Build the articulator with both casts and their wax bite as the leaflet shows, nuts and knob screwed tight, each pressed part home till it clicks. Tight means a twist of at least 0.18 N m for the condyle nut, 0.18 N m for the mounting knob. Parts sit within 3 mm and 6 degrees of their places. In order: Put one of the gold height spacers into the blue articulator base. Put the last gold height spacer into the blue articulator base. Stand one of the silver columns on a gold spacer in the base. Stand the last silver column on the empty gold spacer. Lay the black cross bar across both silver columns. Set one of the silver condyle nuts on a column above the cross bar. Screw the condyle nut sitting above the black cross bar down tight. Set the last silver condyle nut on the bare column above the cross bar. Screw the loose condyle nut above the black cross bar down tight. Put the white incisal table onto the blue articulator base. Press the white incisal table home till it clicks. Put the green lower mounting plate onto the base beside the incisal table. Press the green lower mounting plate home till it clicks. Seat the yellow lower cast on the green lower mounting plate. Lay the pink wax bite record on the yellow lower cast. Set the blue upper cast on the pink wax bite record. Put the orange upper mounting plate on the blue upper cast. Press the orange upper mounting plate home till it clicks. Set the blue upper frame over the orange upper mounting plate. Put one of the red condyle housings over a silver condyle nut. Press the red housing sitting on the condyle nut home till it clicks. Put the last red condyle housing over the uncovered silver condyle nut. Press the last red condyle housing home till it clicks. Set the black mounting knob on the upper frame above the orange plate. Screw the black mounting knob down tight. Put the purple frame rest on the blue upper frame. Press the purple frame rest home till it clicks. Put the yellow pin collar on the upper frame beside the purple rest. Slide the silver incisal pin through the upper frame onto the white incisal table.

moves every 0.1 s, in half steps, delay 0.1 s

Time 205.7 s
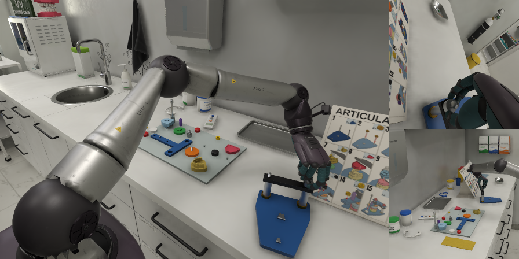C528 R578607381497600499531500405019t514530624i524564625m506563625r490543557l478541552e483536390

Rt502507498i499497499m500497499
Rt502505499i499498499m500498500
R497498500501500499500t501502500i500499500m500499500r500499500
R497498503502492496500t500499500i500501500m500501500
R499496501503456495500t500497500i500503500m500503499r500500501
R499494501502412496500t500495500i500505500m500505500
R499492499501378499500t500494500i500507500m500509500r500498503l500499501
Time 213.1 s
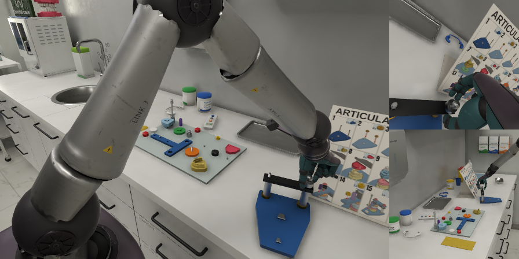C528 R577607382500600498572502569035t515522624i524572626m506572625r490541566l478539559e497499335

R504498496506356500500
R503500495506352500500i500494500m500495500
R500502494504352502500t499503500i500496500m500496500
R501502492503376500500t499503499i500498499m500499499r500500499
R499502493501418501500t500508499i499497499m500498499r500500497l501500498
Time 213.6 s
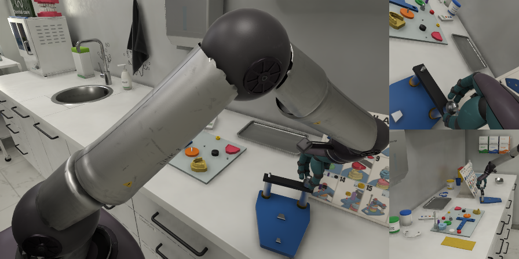C528 R578607382501600500478500598025t515525624i524565626m506565625r490541566l478539559e517517323

R498500491500480503500t501511497i499496498m500497498
R498498494500548503500r500500497l501500497
R496498496500600500500t500510498i499493499m500496499r500500497
R497496497500630500500i499493499r500500497l501500498e421404495
R497496497500640500500r500500497l500500498
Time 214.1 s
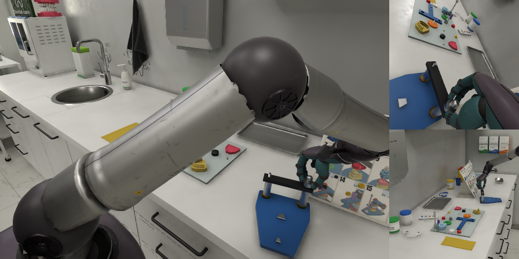C528 R578607381500600500484500599020t514529624i524563625m506563624r490541562l479539556e514512322

R497496497500638500500t503511497i499493498m500495499r500500497l500500498
R497496497500626500500l500500498
R497496497500612497500r500501497l500501498
R497496500500596497500
R497496500499584499500
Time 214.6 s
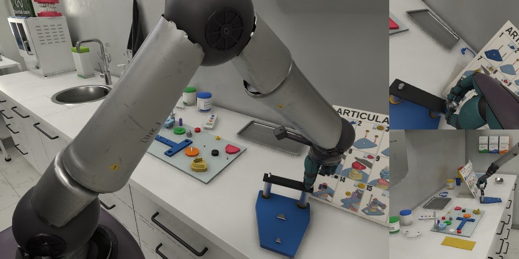C528 R578607381500600500564500577019t514529624i524563625m506563625r490541558l479540553e499500332

R497496500499576499500r499501499l500501499
R497496500499570499500
R497496500499566499500
R499496501499564499500t504510498r500501499l500501499
R499498501500564500500
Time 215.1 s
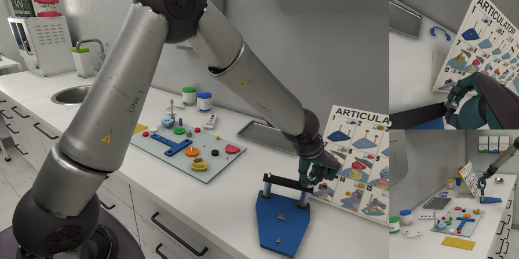C528 R578607381500600500593500537019t514529624i524563625m506563625r490542557l478541552e486499354

R497496503500564500500
R497496503499566499500
R497496503497568500500
R497496503497576500500e428618642
R497498503497586500500
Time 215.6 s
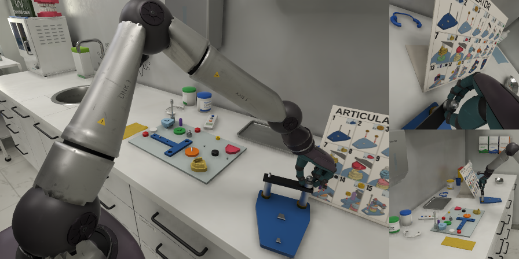C528 R578607381500600500600500494019t515529624i524563625m506563625r490543556l478542551e473513380

R496498504499602499500
R496498504499620499500
R496498504499634499500
R498498504497642500500
R497500503497622500500
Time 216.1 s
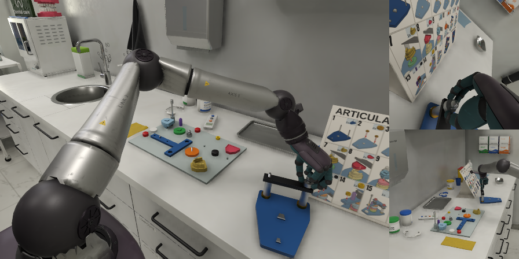C528 R578607381500600501570501428019t516530624i524564625m506564625r490543556l478542551e471541397

R499500501496582501500
Rt502508498
Rt502507498
hold
hold
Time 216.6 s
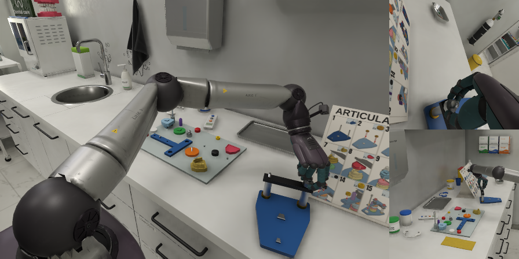C528 R578607382500600499531499405019t516530624i524564625m506564625r490543556l478542551e479548396

Rt502509498
R497498500t501504499i499496499m500497499
Rt499500500i500499500m500499500
R499496501501476501500t500498500i500502500m500502500e481494506
R499496501501434501500t500496500i500504500m500504500
R499494499501394501500t500493500i500507499m500507499r500499502l500499501
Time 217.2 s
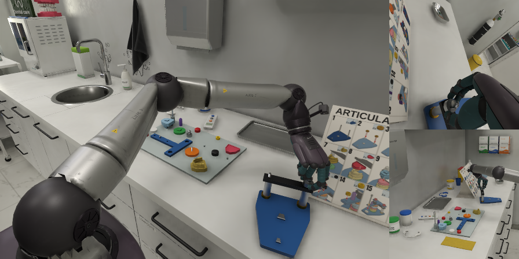C528 R578607382500600500540500409024t516528624i524566626m506567626r490543556l478542551e476547397

R497492497500368500500m500507499r500497503l501498505
R498494494499358499500i500504500m500504500r500498506l500499503
R498496494499358499500r500499504l501499505
R498498494500364497500m500499500l501499504
R497496497500376497500m500499500r500500502
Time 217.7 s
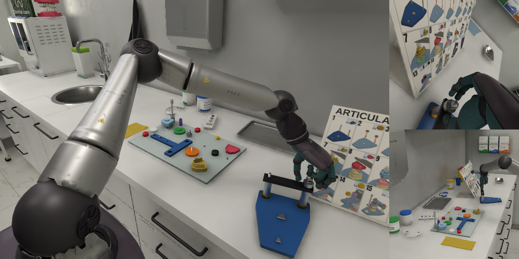C528 R578607381498600500596502473036t515522624i524572625m506573625r490540562l479540557e470520386

R499492499502386496500r500500502l500499502
R499488501500394494500r500500502l500500502e594394307
R501488501502398496500r500500502e592430317
R501488501502398496500r500500502e590460330
R503492500502394496500r500500502e590486343
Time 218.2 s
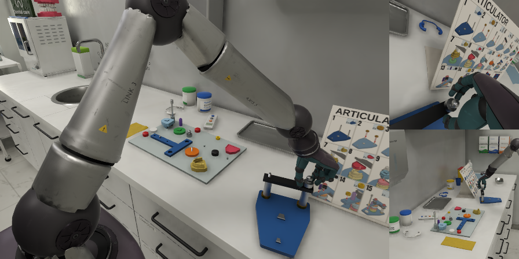C528 R577607381498600499590502543035t515522624i524572625m506572625r490540565l479539560e488499352

R503492500504386496500e588506361
R503494500504374496500e591530385
R503496500504364499500t500504500i499494500m500495500
R501496499504356499500
R502498496504352499500i500494500m500495500
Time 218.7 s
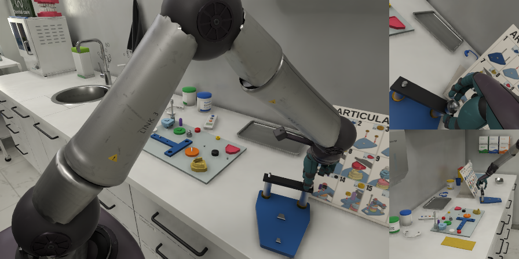C528 R578607382500600498539501592031t516524624i524570626m506570625r490540566l479539560e501502334

R500500494503352500500t499503500i500496500m500495500
R501500492503368500500t499500500i500499500m499500500
R499500493501408501500t500505499i500498499m500499499r500500499l500500499
R499498493501464501500t501509498i499496499m500498499r500500497l500500497
R498496494501534501500t501513497i499494498m500494498l501500497
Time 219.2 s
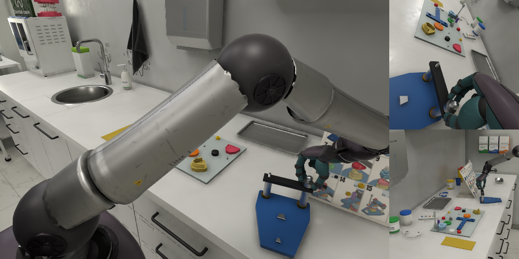C528 R578608382501600500458500591023t515527624i524564625m506566625r490540566l479539559e517518330

R499496496501588501500t500509498m500496499r500500497e450434491
R497496497500622500500r500500497l501501498
R499496499500636500500t501506499i500496499l501500498
R499496499500640500500r500500497l500500498
R499496499500636500500r500500497l500500498
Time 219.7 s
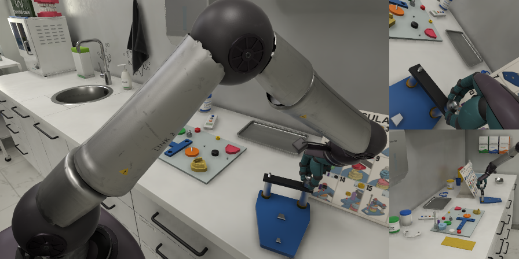C528 R578608381500600500526500597020t514528624i524563625m506564624r490540561l479540555e506505330

R499496499499622499500t502509498i499496499l500500498
R497496500499606499500t503510498i499495499m500496499r500501497l500501498
R497496500500590497500l500501498
R497496500500578497500
R497496500500570497500r499501499l500501499
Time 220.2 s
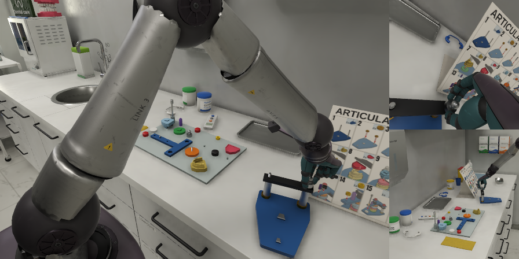C528 R578607381500600500583500556019t515529624i524563625m506564625r490541557l479541552e493499343

R499496501499566499500l500501499
R499496501499564499500
R499496501499562499500i498494498r500502499
R499496501499562499500
R499496501497564500500
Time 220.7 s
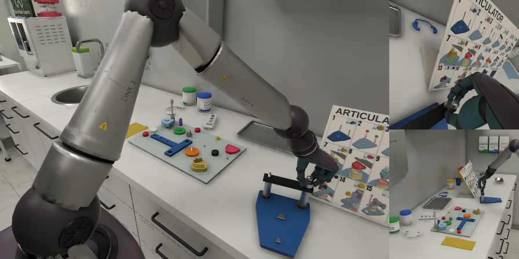C528 R578608381500600500598500520019t515529624i524563625m506564625r490542556l478542551e483502362

R499496501497566500500e425604639
R497496503499572499500
R497496503499584499500
R496496501499600499500
R497498500499618499500
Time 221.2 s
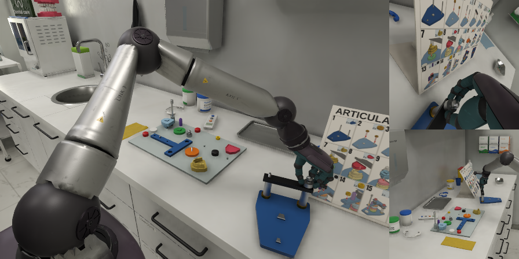C528 R578607381500600500596500473019t515530624i523564625m506564625r490543556l478542551e469521387

R497498500499630499500
R497498500499640499500
R497498500499628499500e583600504
R499498499497590500500i499492498m500493497
R499500499499550501500
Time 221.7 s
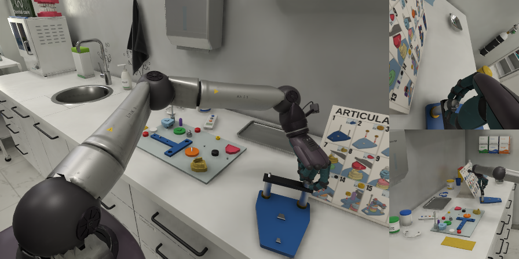C528 R578607382501600500539499408019t515531624i524565625m506565625r490543556l478542551e476550398

hold
hold
hold
hold
R499498499t501504499i499495499m500496499
R499496499501492501500t500501500i500499500m500499500
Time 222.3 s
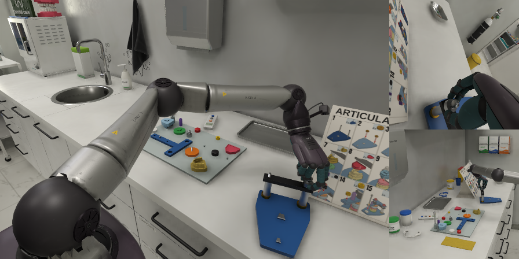C528 R578607382500600499531499405019t516531624i524564625m506565625r490543556l478542551e478552397

R499496499501456501500t500498500i500502500m500502500
R499494499501414501500t500496500i500504500m500504500
R499494499501380501500t500493500i500507499m500506499r500499501l500499501
R499494496500362500500m500506499r500499502e436378476
R499496493499360499500t499496500i500503500m500503500r500498506l501498505
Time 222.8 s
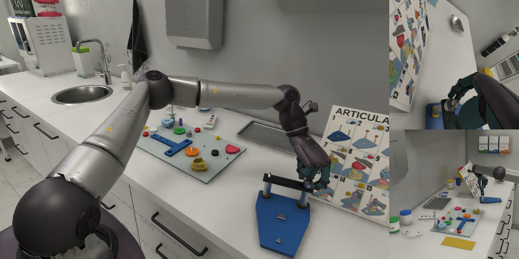C528 R578606382499600500567501426030t516525624i524570625m506570625r490542556l478541551e468540398

R498498491499362499500t499498500r500499504l501499503
R498498491499370499500r500497504l501499506
R498496494500380497500m500499500r500498503
R499492499502388496500r500499503l500499504
R500490500502396496500l500500502
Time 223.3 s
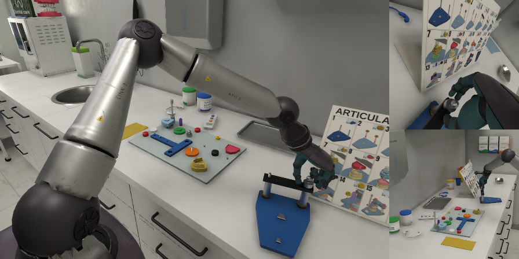C528 R577607381498600499600502503035t515522624i524572626m506572625r490539563l479539558e477508372

R501488501502398496500r500501502
R501488501503396495500e596462322
R503488500504390496500e590490345
R503490500504380496500r500500501
R503492500506370498500t500501500i499497500m500498500
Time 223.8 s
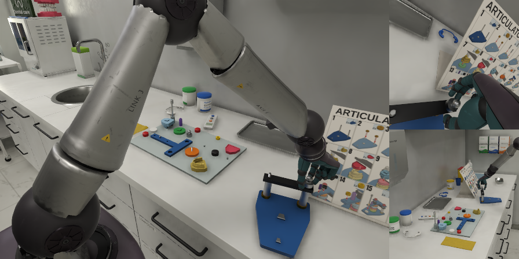C528 R577607381499600498575502566034t515522624i524572626m506572625r490540565l479539560e495500341

R503496500506360498500t500504500i499494500m500495500
R503498497504356499500
R502498496504354499500i500494500m500495500
R500498494503354500500t500500501m500496500
R501498492503384500500t500503499i500499499m500499499r500501500
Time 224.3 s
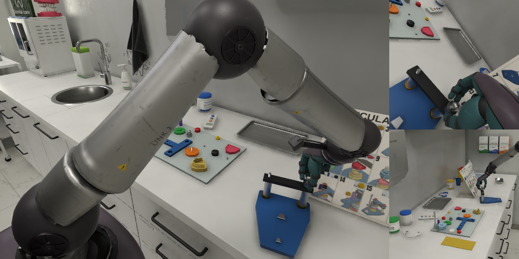C528 R578608382500600499503501600026t515525624i523566626m506567625r490540566l479539560e510509331

Rt500508498i500498499m500499499r500501498l500500498
R499496493503498500500t501512497i499496499m500497499r500500497l501500497
R499496496501562501500t500509498m500497499r500500497e465454494
R497496497500612500500i499495499m500496499r500500497l501501497
R497496497500638500500t501508498i500494498m500495498r500500497
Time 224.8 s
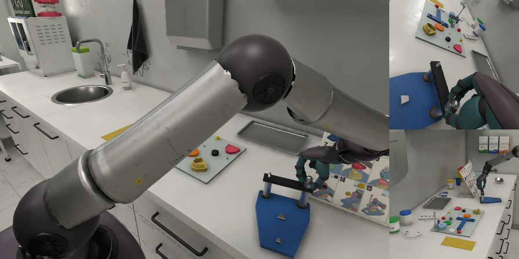C528 R578608381500600500465500594020t515529623i523563625m507565625r490540563l479539557e516517331

R499496499499648499500t501509498r500500497l500500498
R499496499499648499500t502510498m499495499r500500497l500500498
R499494499500638497500t502511498i499495499l500500498
R499494499500622497500m499495499r500501497l500501498
R499496499500604497500t502512497i499494499m500494498l500501498
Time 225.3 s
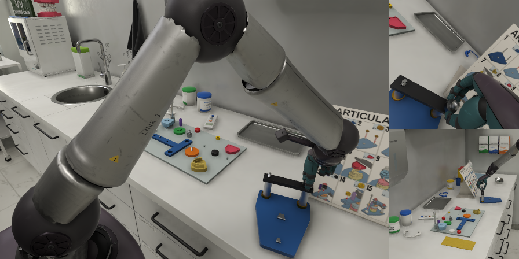C528 R578608381500600499561501579019t515529624i524562625m506564625r490540559l479540553e497500338

R497496500500590497500
R499496501500580497500t502510498r499501499l500501499
R499496501499572499500t502508498i498494498m500495498l500501499
R499496501499568499500t502506499i498495499m500496499r499501499
R499496501499568499500t502504499i499496499m500497499r500501500
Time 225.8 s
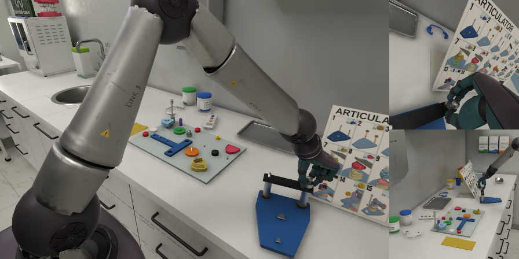C528 R578608381500600500595500532019t515530624i524563625m506564625r490542556l478542551e483502361

R497496500499568499500t502503499i499497499m500498499r500501501l501499501e417588651
R497496500499572499500t502502499i499497499r500500502l501499502
R497496500499580499500r500499503l501499503
R497496500499592499500t501505499i499495499m500496499
R497496500499610499500t501509498i499492498m500494498r500500501l500500501
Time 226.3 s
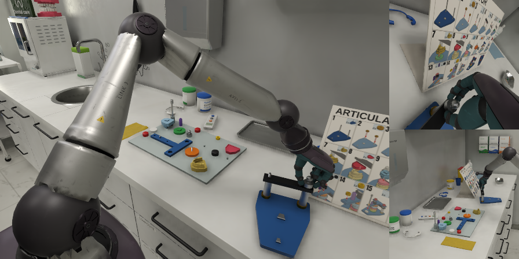C528 R578608381500600500599500484020t516529624i524564626m506565625r490542559l479541553e469522388

R497498500499628499500t501511497m500493497r500501498l500500499
R497498500499642499500i498491497l500500498
R499498501499648499500m500493497r500501498l500501498
R497498500499620499500t502509498r500501498e584588498
R497498500497578500500l500501499
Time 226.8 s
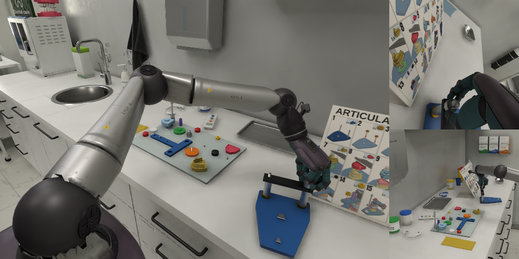C528 R578608382500600500553500415018t516531624i524563626m506564625r490542557l478541552e474549398

hold
hold
hold
Rt500508498i498492498
Rt500507498i498493498m500494498
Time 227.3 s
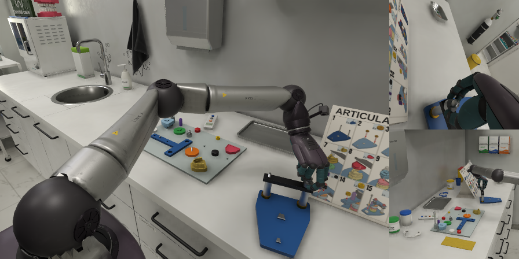C528 R578608382500600498530498405018t517531624i524564626m506564625r490543556l478542551e478552398

Rt500503499i499497499m500497499
R499496499503498500500t500499500i500500499m500501500
R499494499503468500500t500497500i500502500m500503500
R499494499503426500500t500495500i500504500m500504500
R499492499503388500500t499493500i499507500m500507500r500499502l500499501
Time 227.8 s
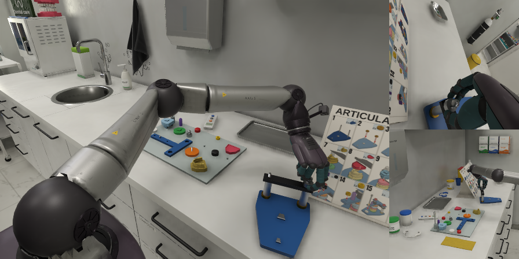C528 R578607382500600499537499407023t517529624i525566626m506567625r490543556l478542551e475550398

R499494496500366500500m500506500r500500504l501498505e429390486
R499494493500360500500m500503500r500499504l500499503
R499496493499360499500t499498501i500501500r500497504l501498505
R499496493500368497500i500499500r500498504l501499504
R498496494500374497500r500498504
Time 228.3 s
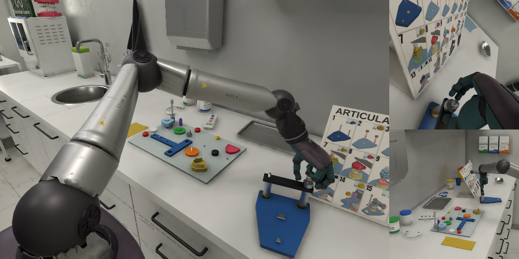C528 R578607382498600500594502467036t516522624i524573626m506573625r490540561l478540556e469523389

R499494496502382496500r500500502l500500502
R500490500502390496500r500500502
R501488501503394495500l500500501e603418299
R503486503503394495500
R501488501503390495500r500500501
